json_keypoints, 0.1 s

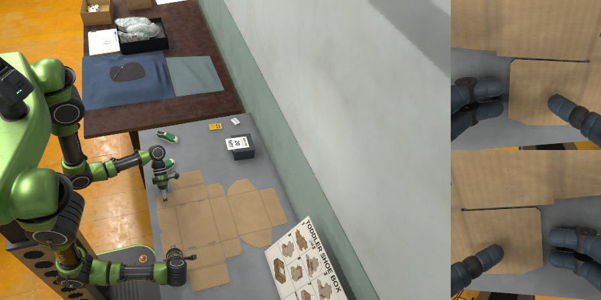R 349 -175 8, 0 16 -99, 0 -99 -16, 40, tips 0 -29 129, 12 28 131, -12 28 131. L 349 183 8, 0 -15 -99, 0 -99 15, 40, tips 0 29 129, 12 -28 131, -12 -28 131. Base. Camera 375 -738 1444, 18 61 -77, 97 -25 3
{"right": {"points": [348.6, -194.1, 126.9, 348.6, -145.6, 13.1, 348.5, -204.7, 3.7], "thumb": [0.0, -29.0, 129.3], "index": [11.5, 28.0, 130.5], "middle": [-11.5, 27.9, 130.5]}, "left": {"points": [349.2, 201.6, 126.7, 349.3, 153.5, 12.8, 349.3, 212.4, 3.6], "thumb": [0.0, 29.0, 129.2], "index": [11.5, -27.7, 130.6], "middle": [-11.5, -27.7, 130.6]}, "base": [0.0, 0.0, 0.000]}

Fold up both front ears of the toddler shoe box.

{"right": {"points": [348.0, -194.7, 124.8, 348.1, -146.3, 11.0, 348.0, -205.2, 1.6], "thumb": [0.0, -29.5, 129.1], "index": [11.5, 28.6, 130.5], "middle": [-11.5, 28.6, 130.5]}, "left": {"points": [349.0, 201.9, 124.8, 349.2, 153.8, 10.9, 349.1, 212.9, 1.6], "thumb": [0.0, 29.6, 129.1], "index": [11.5, -28.3, 130.2], "middle": [-11.5, -28.2, 130.2]}}
